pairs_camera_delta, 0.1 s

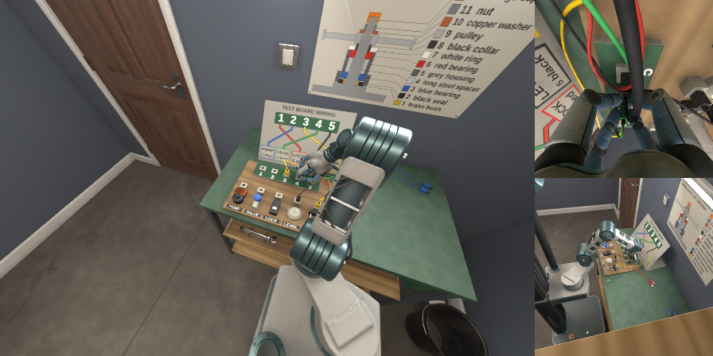R 162 -18 815, -48 41 78, -79 18 -58, 18, tips 0 -19 158, 19 0 157, 0 19 157, -19 0 158. Base. Head 20 52. Camera 707, 0 -62 -79

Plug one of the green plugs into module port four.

position x=+1 y=+3 z=+3 rotation rx=-0.2 ry=+0.1 rz=+0.0 grip=-15 thumb thumb_x=+0 thumb_y=+0 thumb_z=+0 index index_x=+0 index_y=+0 index_z=+0 middle middle_x=+0 middle_y=-19 middle_z=-10 ring ring_x=+18 ring_y=+0 ring_z=-9 | base forward=+0 left=+0 turn_left=+0.0
